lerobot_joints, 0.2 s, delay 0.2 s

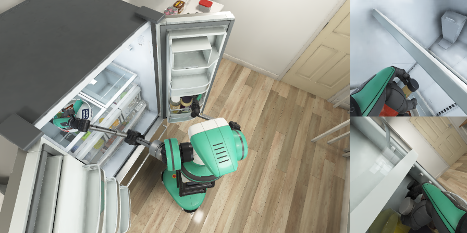R joints 43 24 -60 114 -34 -86 157, 556 -44 425, 92 40 -7, 40 -92 0, 36, tips 14 19 124, 24 70 125, 6 71 125, -9 40 58, -21 40 53. L joints 63 45 48 81 -9 -69 59, 325 841 659, 88 39 -26, 41 -91 0, 44, tips 15 -17 124, 24 -76 125, 6 -76 125, -10 -40 66, -22 -39 59. Torso joints 398. Base. Camera -318 283 1615, 47 -11 -87, -16 -99 4
{"right_j1.pos": 42.7, "right_j2.pos": 23.8, "right_j3.pos": -59.6, "right_j4.pos": 114.1, "right_j5.pos": -34.0, "right_j6.pos": -86.1, "right_j7.pos": 157.0, "right_grip.pos": 38, "right_thumb_x.pos": 14.3, "right_thumb_y.pos": 19.1, "right_thumb_z.pos": 124.2, "right_index_x.pos": 23.6, "right_index_y.pos": 70.3, "right_index_z.pos": 125.2, "right_middle_x.pos": 6.2, "right_middle_y.pos": 70.8, "right_middle_z.pos": 125.3, "right_ring_x.pos": -9.4, "right_ring_y.pos": 39.7, "right_ring_z.pos": 58.2, "right_little_x.pos": -21.0, "right_little_y.pos": 39.8, "right_little_z.pos": 52.7, "left_j1.pos": 63.3, "left_j2.pos": 45.2, "left_j3.pos": 47.8, "left_j4.pos": 81.2, "left_j5.pos": -9.1, "left_j6.pos": -69.3, "left_j7.pos": 59.1, "left_grip.pos": 46, "left_thumb_x.pos": 14.7, "left_thumb_y.pos": -17.4, "left_thumb_z.pos": 124.2, "left_index_x.pos": 24.0, "left_index_y.pos": -76.2, "left_index_z.pos": 125.4, "left_middle_x.pos": 6.1, "left_middle_y.pos": -76.4, "left_middle_z.pos": 124.8, "left_ring_x.pos": -10.2, "left_ring_y.pos": -40.4, "left_ring_z.pos": 66.1, "left_little_x.pos": -21.7, "left_little_y.pos": -38.9, "left_little_z.pos": 59.2, "t1.pos": 398.0, "forward.pos": 0.0, "left.pos": 0.0, "turn_left.pos": 0.0}

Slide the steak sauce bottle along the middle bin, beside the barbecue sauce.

{"right_j1.pos": 39.7, "right_j2.pos": 31.0, "right_j3.pos": -57.8, "right_j4.pos": 123.8, "right_j5.pos": -31.9, "right_j6.pos": -88.2, "right_j7.pos": 156.3, "right_grip.pos": 23, "right_thumb_x.pos": 16.0, "right_thumb_y.pos": 34.6, "right_thumb_z.pos": 121.3, "right_index_x.pos": 22.5, "right_index_y.pos": 63.3, "right_index_z.pos": 123.3, "right_middle_x.pos": 6.1, "right_middle_y.pos": 62.4, "right_middle_z.pos": 122.4, "right_ring_x.pos": -9.5, "right_ring_y.pos": 39.9, "right_ring_z.pos": 57.7, "right_little_x.pos": -21.0, "right_little_y.pos": 40.8, "right_little_z.pos": 51.7, "left_j1.pos": 58.1, "left_j2.pos": 41.2, "left_j3.pos": 51.1, "left_j4.pos": 94.8, "left_j5.pos": -14.2, "left_j6.pos": -76.6, "left_j7.pos": 59.7, "left_grip.pos": 46, "left_thumb_x.pos": 14.7, "left_thumb_y.pos": -17.5, "left_thumb_z.pos": 124.3, "left_index_x.pos": 24.1, "left_index_y.pos": -76.3, "left_index_z.pos": 125.4, "left_middle_x.pos": 6.8, "left_middle_y.pos": -77.0, "left_middle_z.pos": 125.1, "left_ring_x.pos": -10.3, "left_ring_y.pos": -40.6, "left_ring_z.pos": 65.7, "left_little_x.pos": -20.7, "left_little_y.pos": -38.9, "left_little_z.pos": 58.5, "t1.pos": 399.1, "forward.pos": 0.0, "left.pos": -0.1, "turn_left.pos": 0.0}
